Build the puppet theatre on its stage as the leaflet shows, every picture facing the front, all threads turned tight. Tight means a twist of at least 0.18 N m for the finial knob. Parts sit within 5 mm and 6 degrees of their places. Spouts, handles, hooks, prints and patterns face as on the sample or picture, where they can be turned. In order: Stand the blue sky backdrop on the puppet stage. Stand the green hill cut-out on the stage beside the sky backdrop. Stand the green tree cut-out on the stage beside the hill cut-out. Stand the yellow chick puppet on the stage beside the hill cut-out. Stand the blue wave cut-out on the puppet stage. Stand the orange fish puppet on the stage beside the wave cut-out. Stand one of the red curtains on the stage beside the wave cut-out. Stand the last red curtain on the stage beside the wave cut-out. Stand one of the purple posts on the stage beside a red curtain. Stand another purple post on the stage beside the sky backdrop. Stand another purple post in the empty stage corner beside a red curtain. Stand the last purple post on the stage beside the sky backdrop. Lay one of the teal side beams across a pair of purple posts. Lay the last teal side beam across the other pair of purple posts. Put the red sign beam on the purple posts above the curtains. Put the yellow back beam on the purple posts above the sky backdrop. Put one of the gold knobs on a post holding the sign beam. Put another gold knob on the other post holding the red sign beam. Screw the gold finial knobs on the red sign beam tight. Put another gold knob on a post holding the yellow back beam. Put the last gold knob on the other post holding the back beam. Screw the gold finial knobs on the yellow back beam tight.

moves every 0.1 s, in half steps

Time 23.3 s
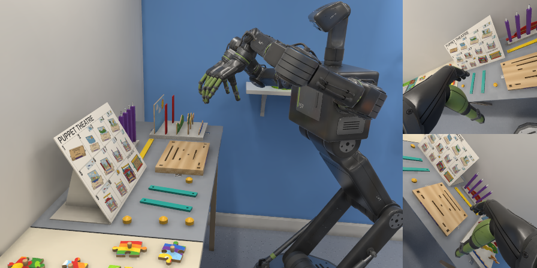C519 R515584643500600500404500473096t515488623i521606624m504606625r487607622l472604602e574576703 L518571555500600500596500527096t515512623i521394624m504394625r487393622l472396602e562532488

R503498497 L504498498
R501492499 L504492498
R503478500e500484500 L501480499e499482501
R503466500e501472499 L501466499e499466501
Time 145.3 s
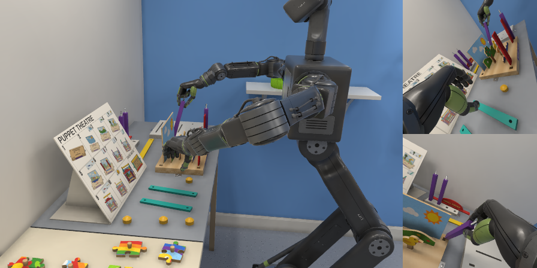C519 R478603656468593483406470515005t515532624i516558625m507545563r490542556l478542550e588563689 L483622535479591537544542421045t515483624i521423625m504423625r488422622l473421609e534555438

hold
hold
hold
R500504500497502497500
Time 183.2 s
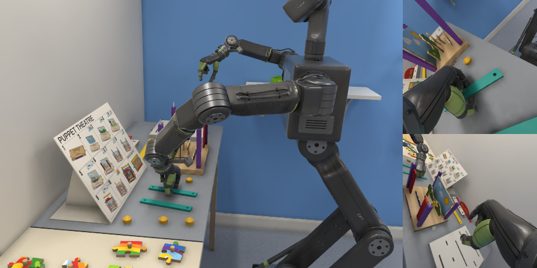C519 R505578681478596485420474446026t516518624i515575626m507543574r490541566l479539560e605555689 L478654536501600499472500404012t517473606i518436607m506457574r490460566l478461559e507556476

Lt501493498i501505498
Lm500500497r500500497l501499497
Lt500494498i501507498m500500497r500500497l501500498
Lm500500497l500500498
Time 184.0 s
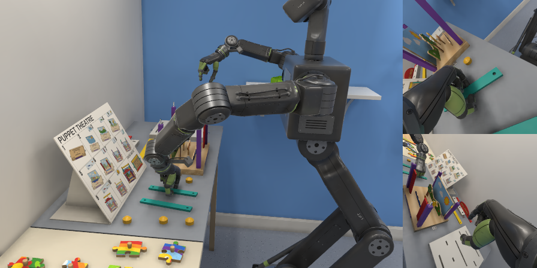C519 R505578680478596486420474446026t516518624i515575626m507543574r490541566l479539560e605555689 L478654536501600499472500404010t518471606i518436607m506456567r490460559l479460553e507556476

L504480498m500500497l500499498e505490488
L503462503r499499499e507484483
L502450510501498501500e507480483
L504432520i501508496m500499498r499499499l500499499e509474481
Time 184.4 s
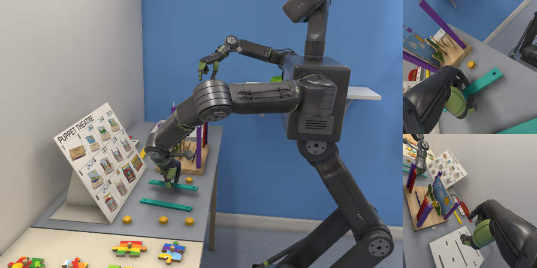C519 R505578680478596486420474446026t516518624i515575626m507543574r490541566l479539560e605555689 L478647537501600499472500404009t518471606i518436608m506456564r490458557l478459551e508552472

L504416525501496501500e509464484
L503406530500494503500e508454491
L505400534e510450495
L505392537501496501500e509440505
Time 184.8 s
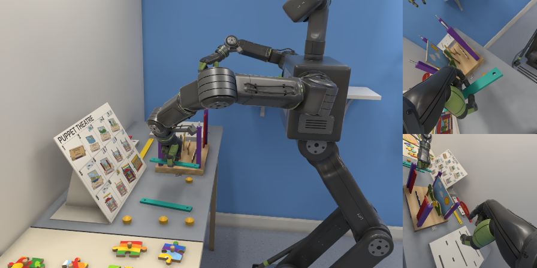C519 R505578680478596485420474446026t516518624i515575626m507543574r490541566l479539560e605554689 L478627544499600500476499403010t518471606i518436608m506455562r490458556l478458551e510543470

L506396535501494501500
L506396535
L506396535501496501500
L506400545501494501500
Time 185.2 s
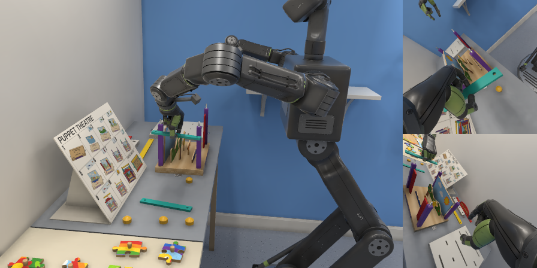C519 R505578681478596485420474446026t516518624i515575626m507543574r490541566l479539560e605554689 L479604552498600500479500402010t518471606i518436608m506455562r490458556l478458551e513529472

L508414558501492501500
L508442576502492504500
R501498499 L508470590502490504500
L509494583502490504500
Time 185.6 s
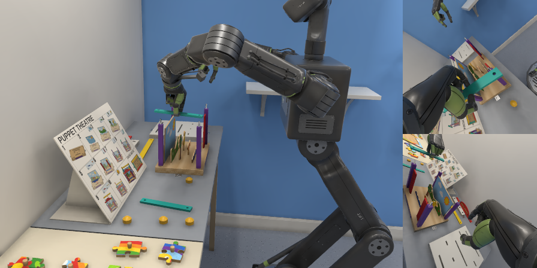C519 R505578681478596486420474446026t516518624i515575626m507543574r490541566l479539560e605554689 L480591569496600501486500401010t518471606i518436608m506455562r490458556l478458551e513520484

L507508565502492504500
L503520532
L502524507
L501516496
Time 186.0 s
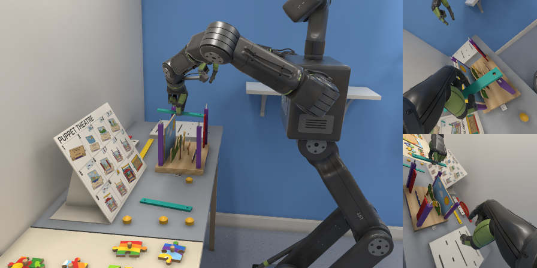C519 R505578681478596485420474446026t516518624i515575626m507543574r490541566l479539560e605554689 L481595578494600501489500401010t518471606i518436608m506455562r490458556l478458551e512520492

hold
hold
hold
hold
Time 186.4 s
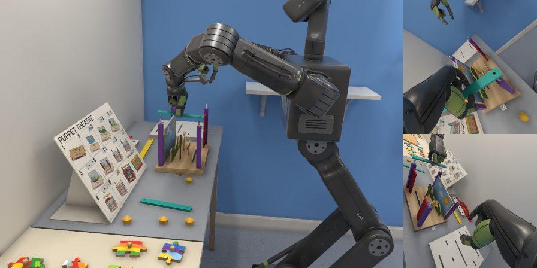C519 R505578681478596486420474446026t516518624i515575626m507543574r490541566l479539560e605554689 L481596578494600501489500401010t518471606i518436608m506455562r490458556l478458551e511520492

hold
L498506496500504500500
L497514495499506499500
L498514496
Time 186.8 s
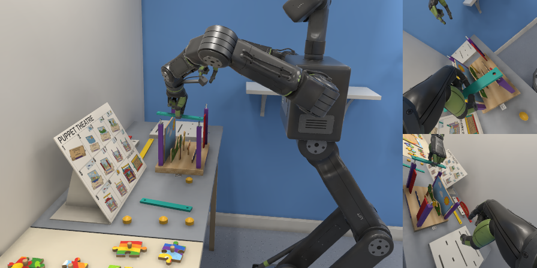C519 R505578681478596486420474446026t516518624i515575626m507543574r490541566l479539560e605554689 L480598578494600501487500401010t518471606i518436608m506455562r490458556l478458551e510522492

L501510499
L503508497
L503508497
L503506497500500497500
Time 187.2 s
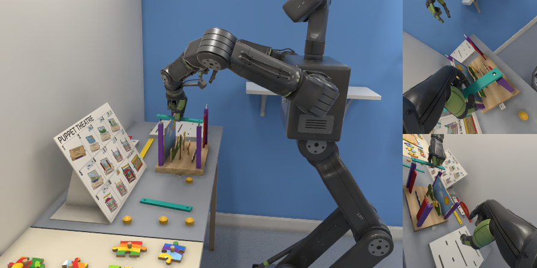C519 R505578681478596485420474446026t516518624i515575626m507543574r490541566l479539560e605554689 L480600578495600500487500401010t518471606i518436608m506455562r490458556l478458551e510523492

L504504498
L504502498500502497500
L504500498501502496500
L501498499500500497500
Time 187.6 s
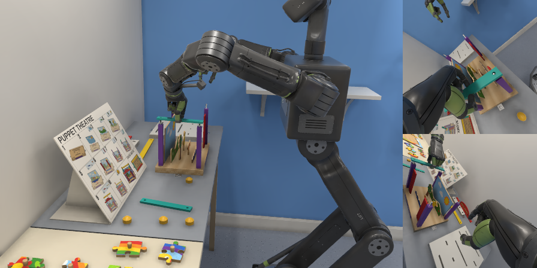C519 R505578681478596486420474446026t516518624i515575626m507543574r490541566l479539560e605554689 L481601578498600500486500401010t518471606i518436608m506455562r490458556l478458551e509525493

L497498497500500497500
L497498497500498497500
L501500496
L505500497
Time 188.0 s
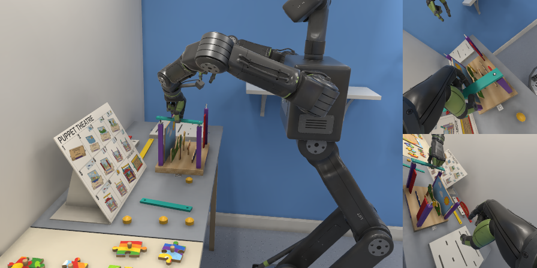C519 R505578681478596486420474446026t516518624i515575626m507543574r490541566l479539560e605554689 L480601578499600500487500401010t518471606i518436608m506455562r490458556l478458551e509526493

L508498497
L504498498
L500500497500500497500
L499500499500502494500
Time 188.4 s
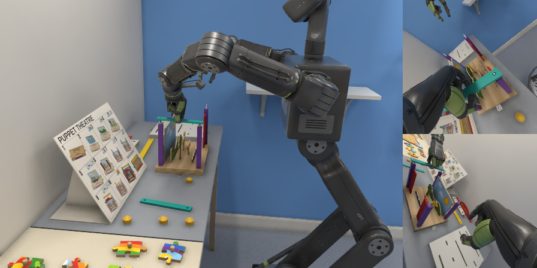C519 R505578681478596486420474446026t516518624i515575626m507543574r490541566l479539560e605554689 L481602577500600500487500401010t518471606i518436608m506455562r490458556l478458551e509526493

L501502499500502494500
L503504500500498497500
L503506500500496500500
hold
